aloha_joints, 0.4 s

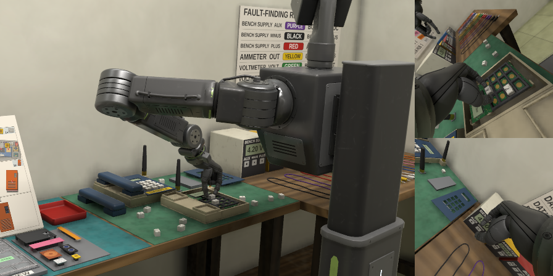R joints 111 85 -114 136 62 -60 48, 429 -280 167, 1 0 -100, 98 18 1, 8, tips 13 25 104, 13 55 105, 5 36 62, -8 34 55, -18 32 50. L joints 95 43 -123 126 79 -27 -6, 351 49 46, 0 0 -100, -2 100 0, 11, tips 13 -22 105, 13 -57 106, 5 -35 61, -8 -35 54, -19 -34 48. Torso joints 694. Base. Camera -717 1120 526, 70 -68 -21, -69 -72 5
[1.657, 0.756, -2.150, 2.203, 1.372, -0.473, -0.112, 0.14, 0.013, -0.022, 0.105, 0.013, -0.057, 0.106, 0.005, -0.035, 0.061, -0.008, -0.035, 0.054, -0.019, -0.034, 0.048, 1.944, 1.485, -1.988, 2.369, 1.084, -1.041, 0.843, 0.10, 0.013, 0.025, 0.104, 0.013, 0.055, 0.105, 0.005, 0.036, 0.062, -0.008, 0.034, 0.055, -0.018, 0.032, 0.050, 0.694, 0.000, 0.000, 0.000]

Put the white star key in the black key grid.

[1.698, 1.165, -2.195, 2.401, 1.407, -0.567, -0.300, 0.25, 0.013, -0.016, 0.105, 0.012, -0.063, 0.106, 0.005, -0.036, 0.062, -0.008, -0.034, 0.055, -0.018, -0.033, 0.050, 1.950, 1.486, -1.984, 2.371, 1.092, -1.047, 0.840, 0.10, 0.013, 0.024, 0.104, 0.013, 0.055, 0.105, 0.005, 0.036, 0.062, -0.008, 0.034, 0.055, -0.018, 0.032, 0.049, 0.692, 0.000, 0.000, 0.000]
